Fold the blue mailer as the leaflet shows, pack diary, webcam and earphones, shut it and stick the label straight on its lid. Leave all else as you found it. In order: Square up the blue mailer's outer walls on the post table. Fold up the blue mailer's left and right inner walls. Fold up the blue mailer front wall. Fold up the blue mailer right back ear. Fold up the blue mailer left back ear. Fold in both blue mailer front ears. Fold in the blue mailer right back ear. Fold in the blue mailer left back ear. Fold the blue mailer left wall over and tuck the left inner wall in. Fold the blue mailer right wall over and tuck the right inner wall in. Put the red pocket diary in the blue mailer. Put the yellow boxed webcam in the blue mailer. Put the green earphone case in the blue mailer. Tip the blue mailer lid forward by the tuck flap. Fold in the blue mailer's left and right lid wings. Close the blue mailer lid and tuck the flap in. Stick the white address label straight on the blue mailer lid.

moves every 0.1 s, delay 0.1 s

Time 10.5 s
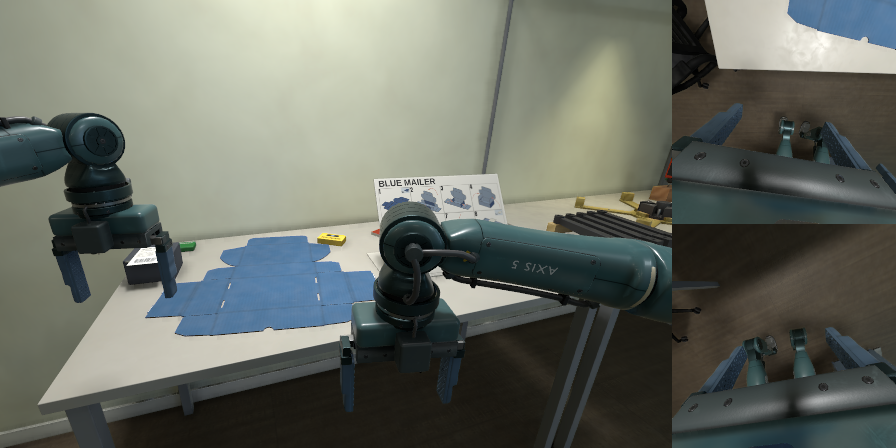C520 R515585319500600500599500510110e588540303 L421562343500600500599500511110e390520276 E494520

hold
R500498500 L500498500
R500493500e500493500 L500493500e500493500
R500485500e500485500 L500485500e500485500
R500479500e500480500 L500479500e500480500
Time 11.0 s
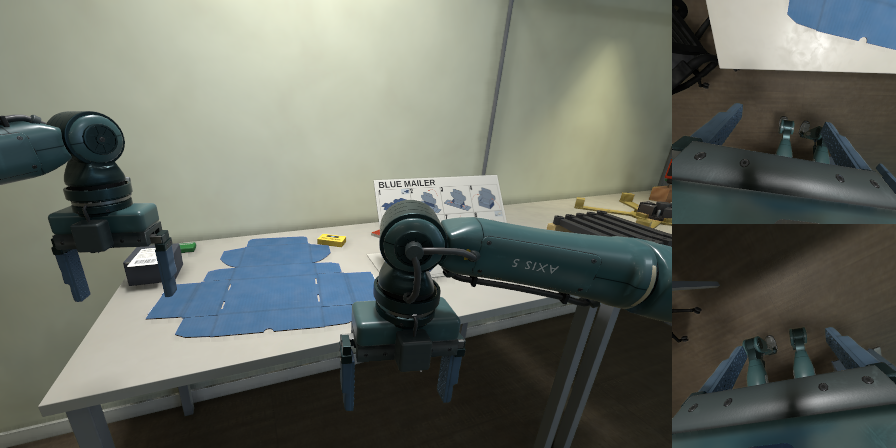C520 R515584319500600500599500510110e588540303 L421562343500600500599500511110e390519275 E494520

R500475500e499478500 L500475500e501478500
R500476500e499478500 L500476500e501478500
R500479500e500479500 L500479500e500479500
R500480500e500479500 L500480500e500480500
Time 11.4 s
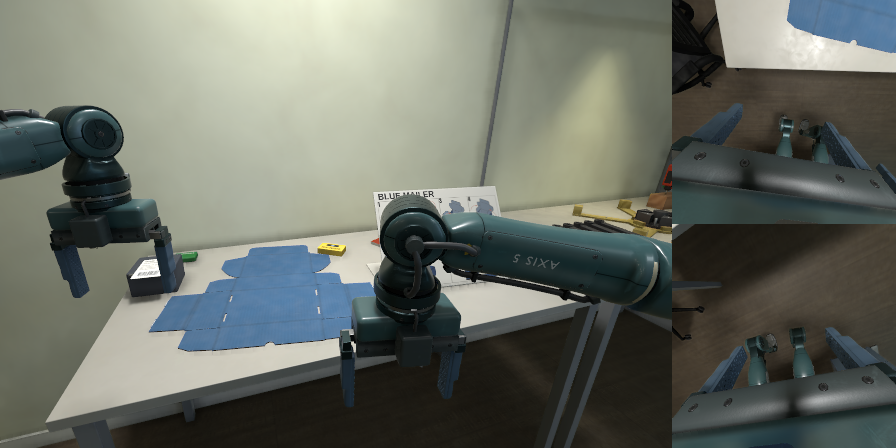C520 R515583319500600500599500510110e588540303 L421560343500600500599500511110e390520276 E494520

R500480500e500480500 L500481500e500481500
R500481500e500481500 L500481500e500481500
R500482500e500481500 L500482500e500481500
R500482500e500481500 L500482500e500481500
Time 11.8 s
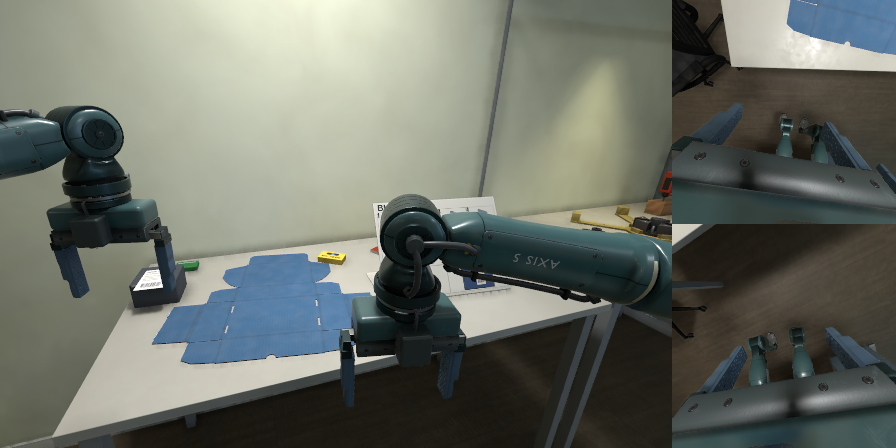C520 R515583319500600500599500510110e588540303 L421561343500600500599500511110e390520276 E494520

R500481500e500482500 L500482500e500481500
R500481500e500481500 L500481500e500481500
R500485500e500483500 L500484500e499483500
R500491500e500488500 L500491500e498487500
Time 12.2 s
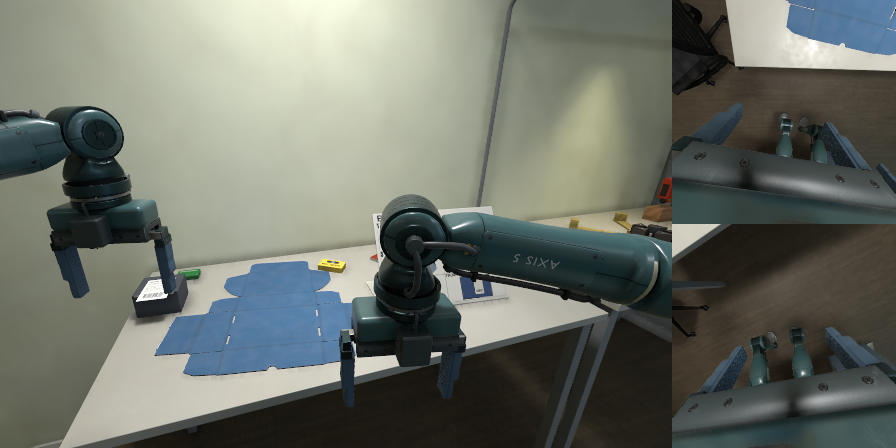C520 R515583319500600500599500510110e588540303 L421561343500600500599500511110e390520276 E494520

Re501495500
hold
hold
hold
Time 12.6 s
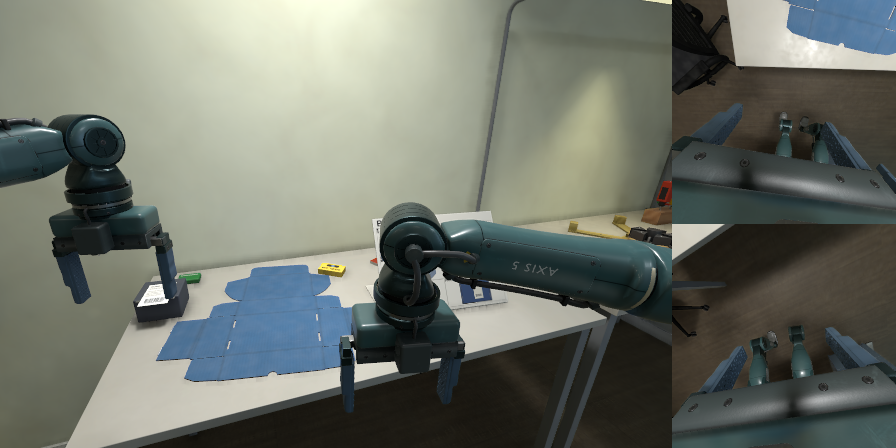C520 R515585319500600500599500510110e588540303 L420563343500600500599500511110e390520276 E494520

hold
B502500501
B508499503
B516498506
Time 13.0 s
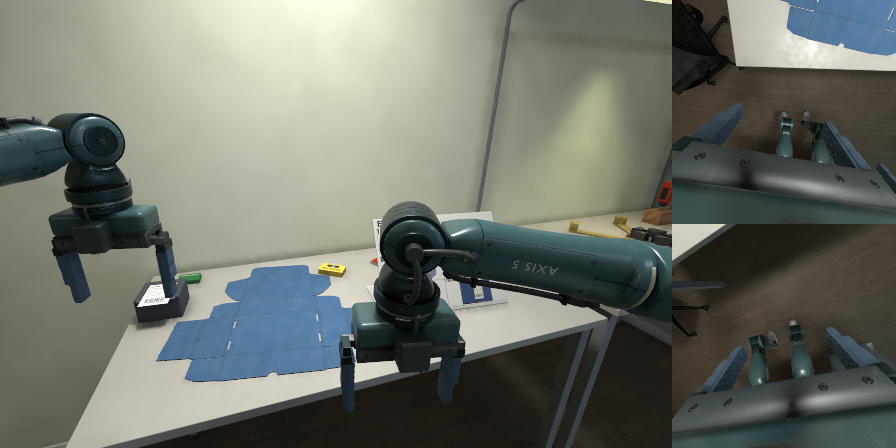C520 R515585319500600500599500510110e588540303 L421562343500600500599500511110e390520276 E494520

B526497510
B534496513
B542495516
B549495518
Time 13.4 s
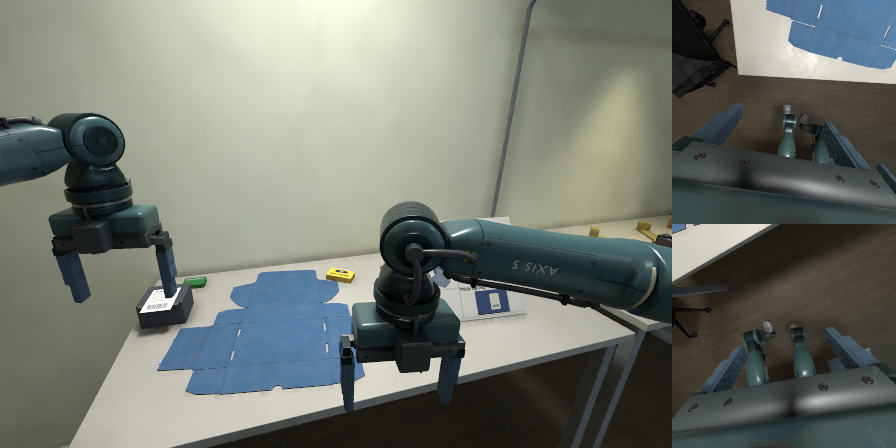C520 R515585319500600500599500510110e588540300 L421562344500600500599500511110e390520274 E494520

B555495521
R499501501 B560494523
B564493524
B566493525
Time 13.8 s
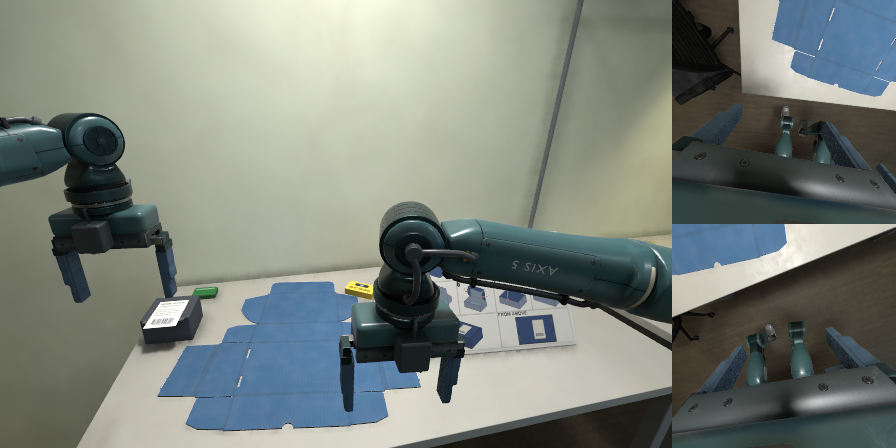C520 R515585319500600500599500510110e588540303 L421562343500600500599500511110e390520276 E494520

B566494526
B566494526
B566494525
B564494524
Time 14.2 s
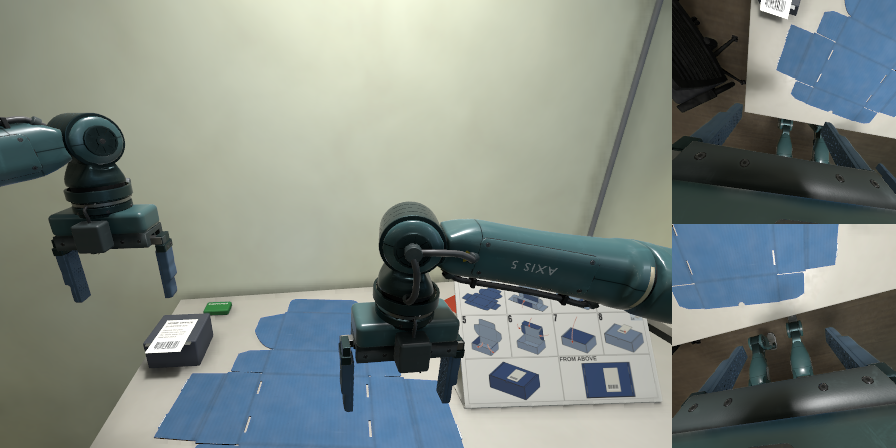C520 R514585319500600500599500510110e588540303 L421562343500600500599500511110e390520276 E494520

B560494523
B554494521
B549495519
B542495516
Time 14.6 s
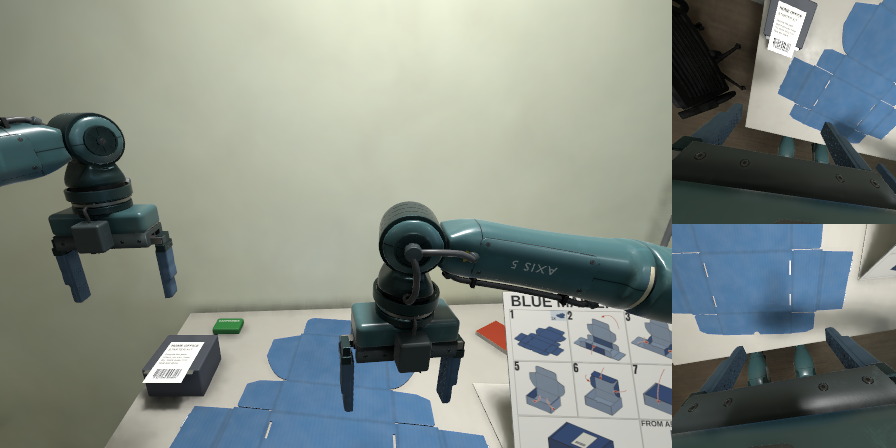C520 R514585319500600500599500510110e588540300 L421562343500600500599500511110e390520273 E494520

B534496513
B526497510
B517498507
B507499503
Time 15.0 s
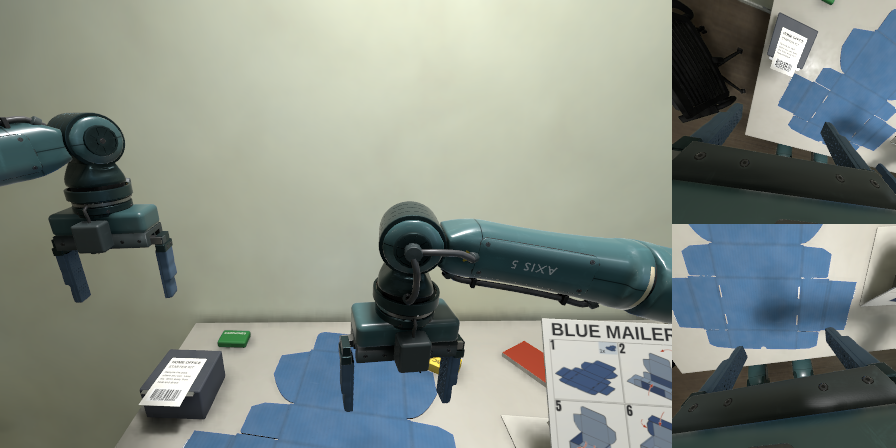C520 R514585319500600500599500510110e588540302 L421563343500600500599500511110e390519275 E494520

hold
hold
hold
hold
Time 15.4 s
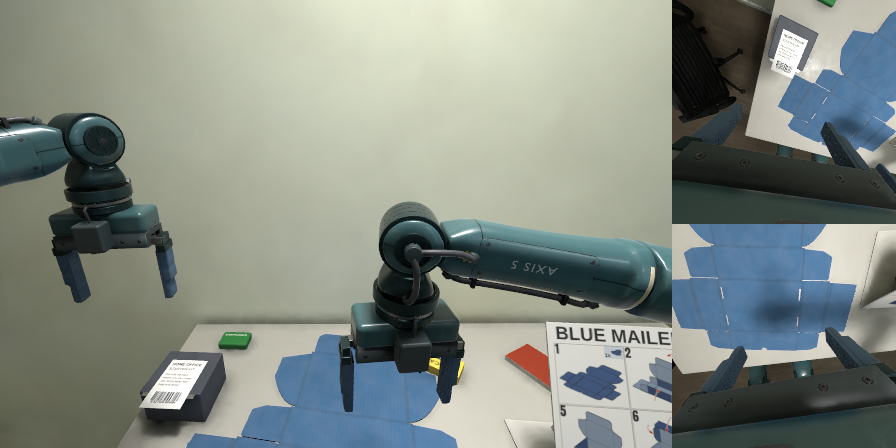C520 R514585319500600500599500510110e588540303 L421562344500600500599500511110e390520276 E494520

hold
hold
R507510499500502500460 L500500500500500500460
R515522499500504500460 L500500500500500500460
R524534498500506500460 L501500500500500500460
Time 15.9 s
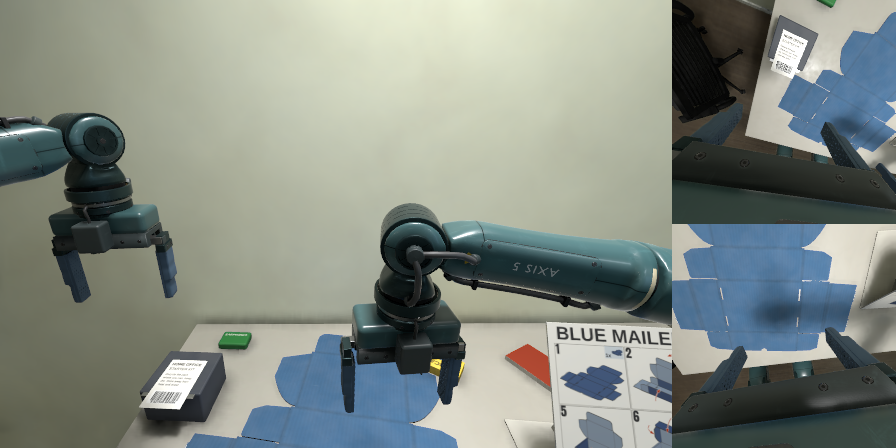C520 R516586319500600500600500509110e589541303 L421562343500600500599500511107e390520276 E494520

R529542498500508500460 L500500500500500500460
R532545498500509500460 L500500500500500500460
R532546498500508500460 L500500500500500500460
R532547497500508500460 L500500500500500500460
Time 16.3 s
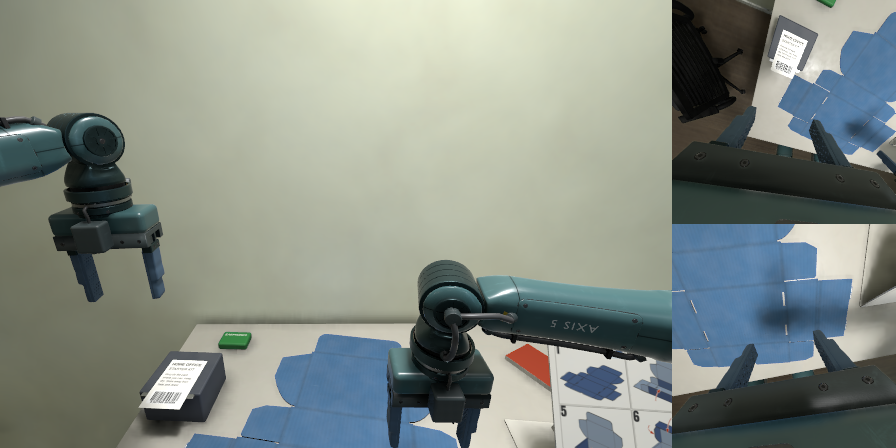C520 R526601318500600500600500500079e600549296 L421562343500600500599500511075e390520276 E494520

R531544497500508500460 L500500500500500500460
R526535498500507500460 L500500500500500500460
R518525499500505499460 L500500500500500500460
R509513499500503499462 L500500500500500500465
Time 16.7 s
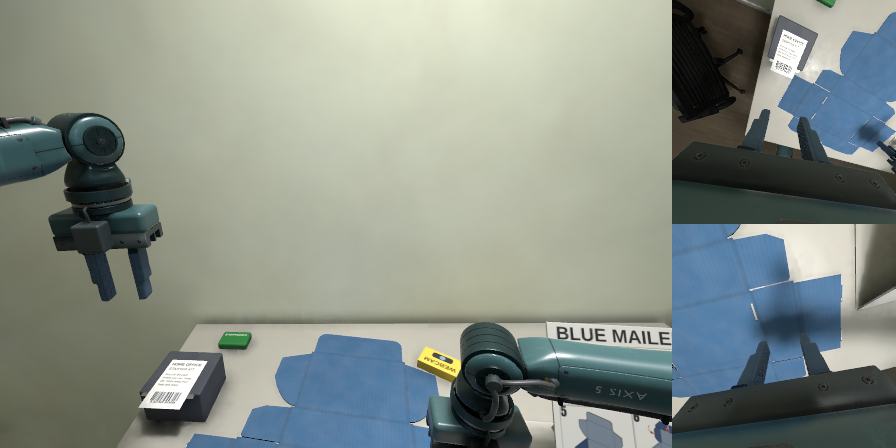C520 R541623317500600500599500486038e609557287 L421562343501600500599499511035e390520276 E494520

R503504500500501500500
R500500500
hold
hold
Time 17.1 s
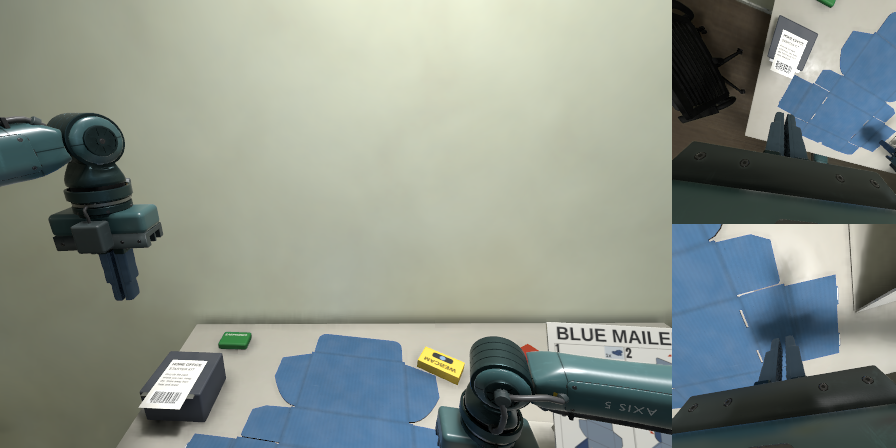C520 R543626317500600500599500484007e611558285 L421562343501600500599499511003e390520276 E494520

hold
hold
L500501502501501500500
L501503504502502500500
L503505507503502501500
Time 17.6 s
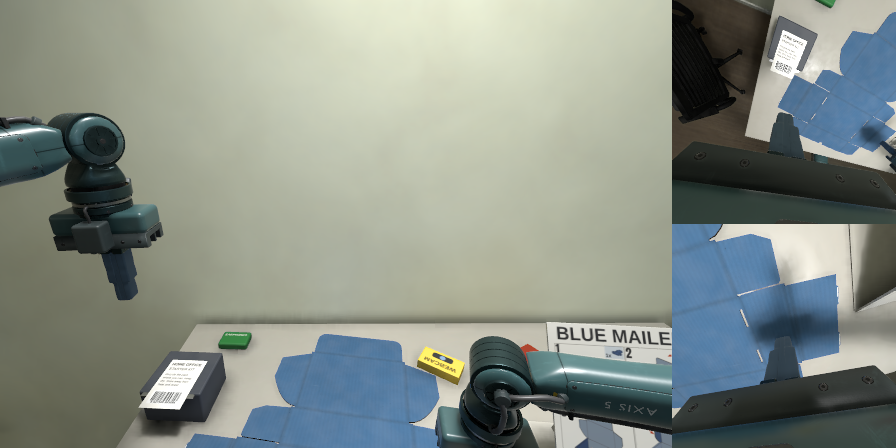C520 R543626317500600500599500484000e611558286 L421563344501600501599499510000e390520276 E494520

L504506510505504501500
L505508512506506500500
L506510514508507500500
L508511517509508501500e500502501
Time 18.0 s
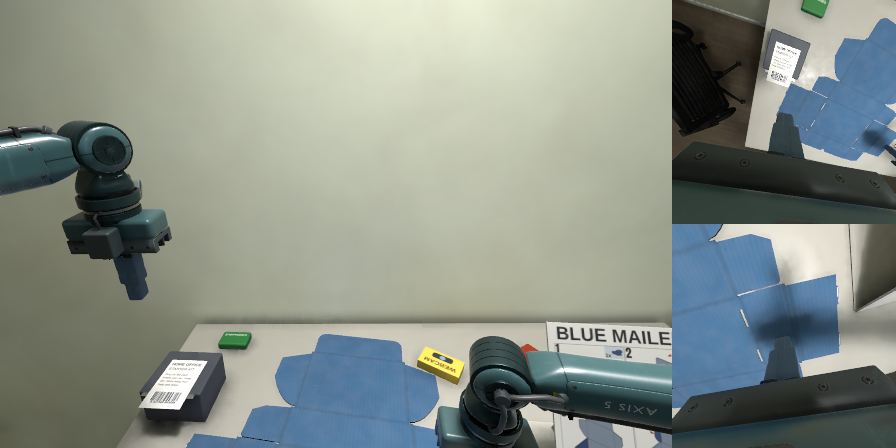C520 R543626317500600500599500484000e610558286 L422565348500600507600500504000e390521276 E494520

L509511520511509501500e502501503
Re500497501 L512511522512511502500e501503502
L514512522513513502500e500506503
L517512523514515501500e500506503
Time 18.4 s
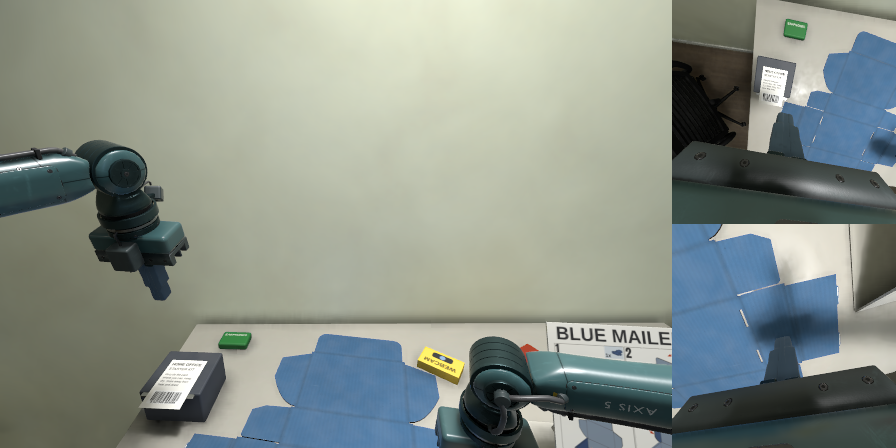C520 R543626317500600500599500484000e610558286 L426570357500597523599503490000e390522278 E494520

L520511524516517501500e500507503
L525510523517518502500e500508503
L529509521518520502500e501507504
L533507519519523501500e500508503
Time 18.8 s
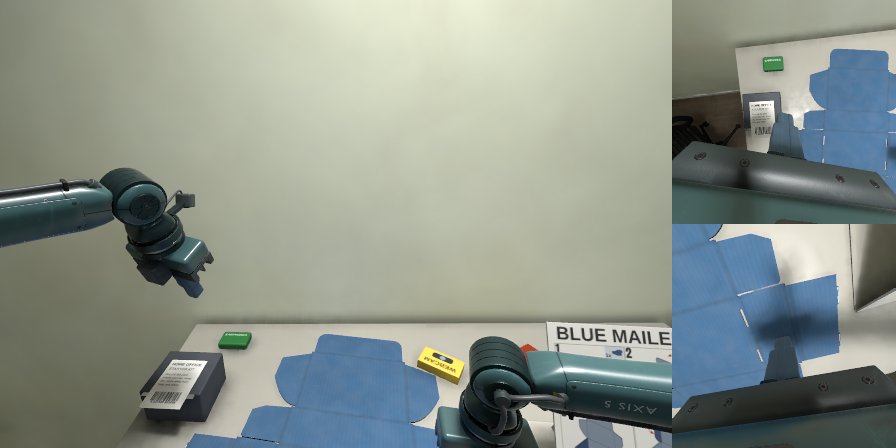C520 R543626317500600500599500484000e610557286 L435575367506589545594511467000e391525279 E494520

L538506515519524501500e501508504
L543504510520526501500e500510504
L548502505521528501500e500511504
L550500499523529500500e501510504
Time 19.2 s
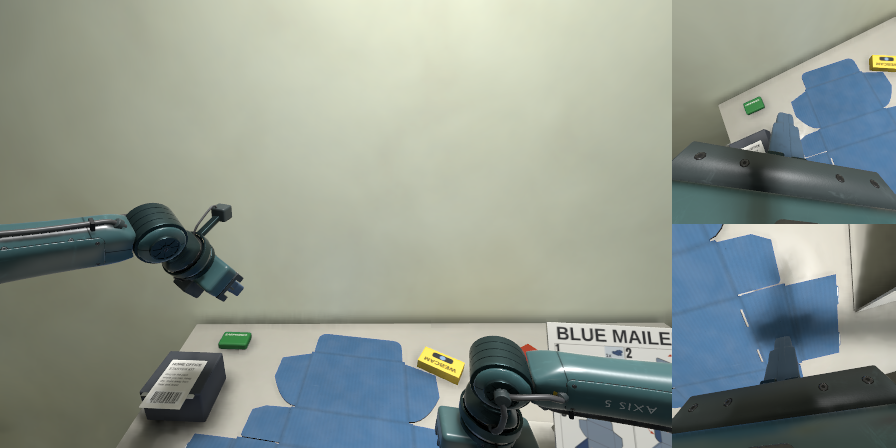C520 R543626317500600500599500484000e610557286 L452578374524573563575527440000e391529281 E494520

L549496495526530501500
L542491493531532505500
L529487494536532510500
L516485496540529515500
